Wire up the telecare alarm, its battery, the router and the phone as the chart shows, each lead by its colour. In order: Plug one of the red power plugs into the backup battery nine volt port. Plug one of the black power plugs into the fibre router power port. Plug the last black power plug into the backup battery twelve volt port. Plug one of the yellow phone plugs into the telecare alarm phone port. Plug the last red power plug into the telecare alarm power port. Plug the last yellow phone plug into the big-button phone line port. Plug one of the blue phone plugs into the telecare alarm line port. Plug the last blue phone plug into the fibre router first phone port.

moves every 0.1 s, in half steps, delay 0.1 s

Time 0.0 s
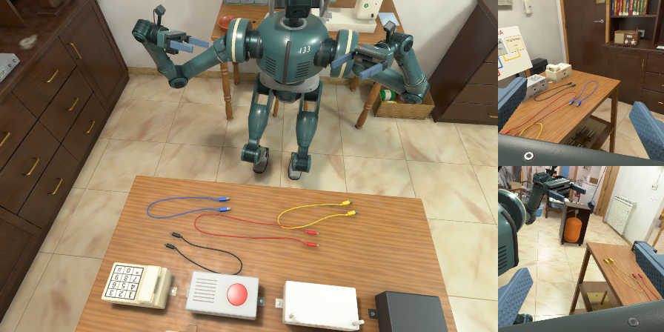C556 R456633462594507465472457415110e414698508 L571632428414507449453528583110e663688467

hold
R500496500 L500496500
R500484500e500484500 L500484500e500484500
R500468500e502468501 L500468500e498470499
R500456500e500456500 L500456500e500456500
R500448500e496450498 L500448500e504446500
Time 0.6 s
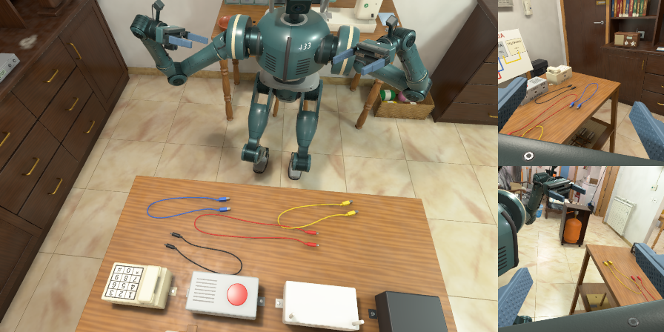C556 R456627462594507466472457415110e413692508 L571626428414507449453528583110e663681467

R500450500e496450500 L500450500e504446500
R500458500e499458502 L500458500e502458501
R500462500e500462500 L500460500e500462500
R500460500e501462498 L500460500e500460500
R500460500e500460500 L500460500e500460500
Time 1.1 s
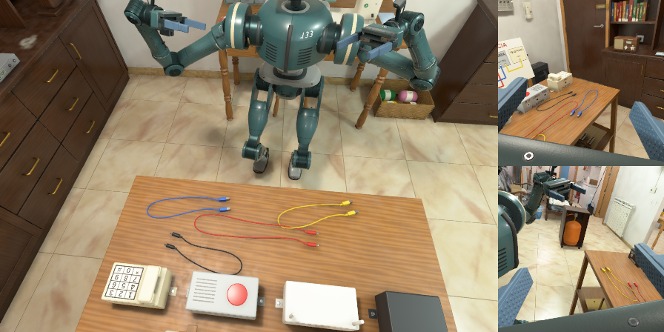C556 R456616462594507466472457414110e413682508 L571614428414507449453528583110e664671467

R500462500e502462501 L500462500e498462499
R500468500e504468502 L500468500e496472500
R500480500e506478501 L500480500e494484499
R500492500
hold
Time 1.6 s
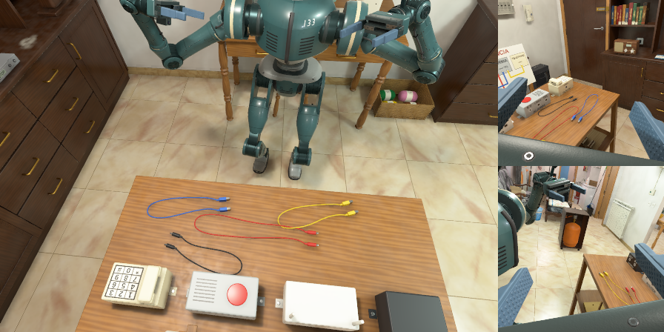C556 R456607462594507465472457415110e414673508 L571606428414507449453528583110e663663467

hold
hold
hold
B501499500
B505496501
B511492503
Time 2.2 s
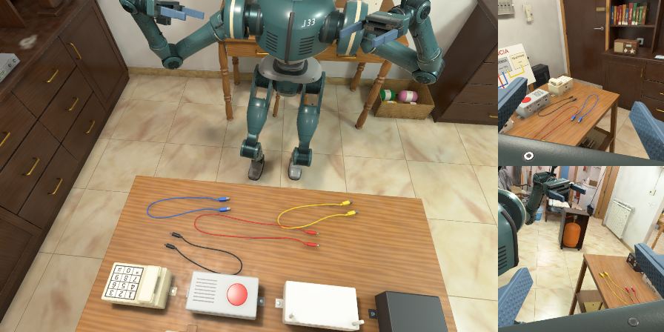C556 R455607462594507466472457414110e414673508 L571606428414507449453528583110e663662467

B519486504
B525481505
B531477507
B536473508
B540470509
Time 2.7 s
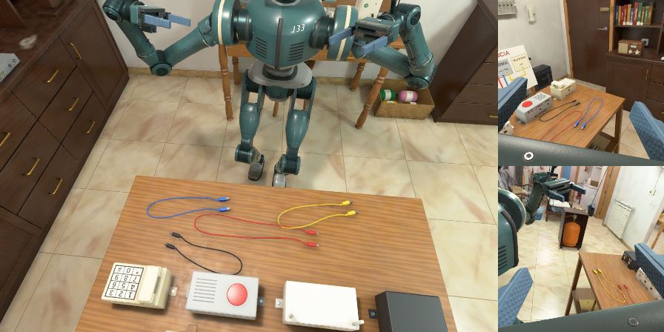C556 R445607450594507467473457414110e403672497 L561606418415507447451528582110e653662460

B543468510
B546466510
B548465510
B548464511
B548465511
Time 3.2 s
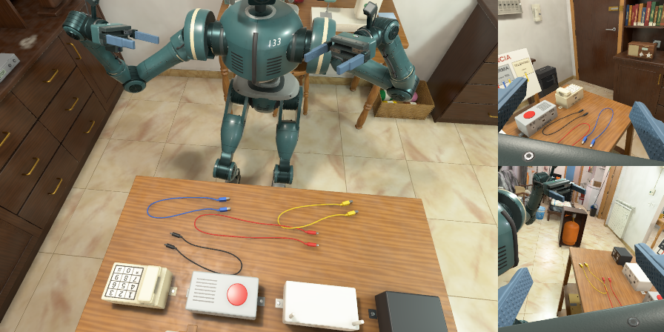C556 R421607423596507472477457413110e377672466 L539606396418507444447528580110e628662441

B546466510
B544467509
B541469509
B537473508
B531477507
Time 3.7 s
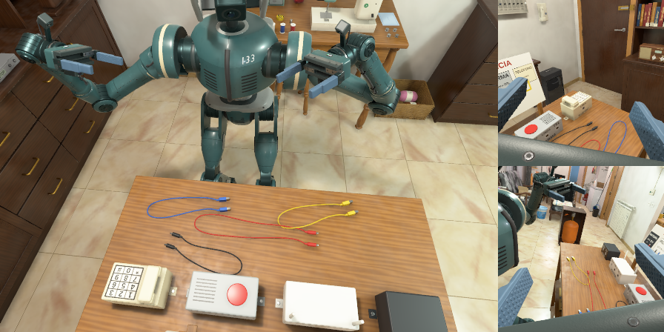C556 R402608399597507475480457412110e356672441 L521606377420507441445528578110e608662425

B526481506
B520485505
B513490503
B507495501
hold
